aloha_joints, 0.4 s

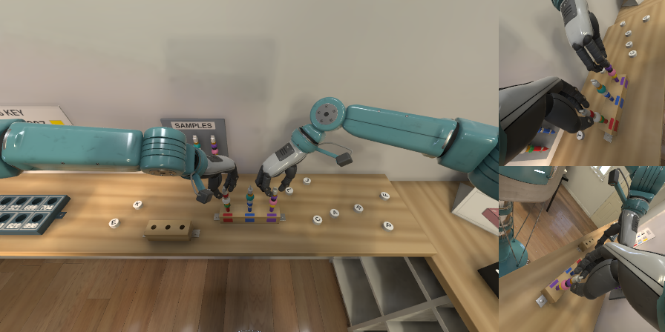R joints 90 33 -91 90 115 -62 -56, 455 -69 141, 0 0 -100, -24 97 0, 18, tips 14 30 124, 24 63 125, 7 64 125. L joints 97 38 -103 119 55 -56 57, 451 67 141, 0 1 -100, -80 59 1, 18, tips 15 -31 124, 24 -63 125, 6 -63 125. Torso joints 349. Base. Head 0 45. Camera 135 0 548, 71 0 -71, 0 -100 0
[1.699, 0.668, -1.792, 2.085, 0.958, -0.975, 0.996, 0.18, 0.015, -0.031, 0.124, 0.024, -0.063, 0.125, 0.006, -0.063, 0.125, 1.566, 0.584, -1.595, 1.571, 2.011, -1.083, -0.977, 0.19, 0.014, 0.030, 0.124, 0.024, 0.063, 0.125, 0.007, 0.064, 0.125, 0.349, 0.000, 0.000, 0.000, 0.000, 0.785]

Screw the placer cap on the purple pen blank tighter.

[1.631, 0.434, -1.717, 2.072, 0.837, -1.602, 1.823, 0.19, 0.016, -0.031, 0.124, 0.024, -0.064, 0.126, 0.006, -0.063, 0.125, 1.559, 0.291, -1.563, 1.147, 2.120, -1.619, -1.738, 0.19, 0.015, 0.030, 0.124, 0.024, 0.063, 0.125, 0.006, 0.064, 0.125, 0.349, 0.000, 0.000, 0.000, 0.000, 0.785]
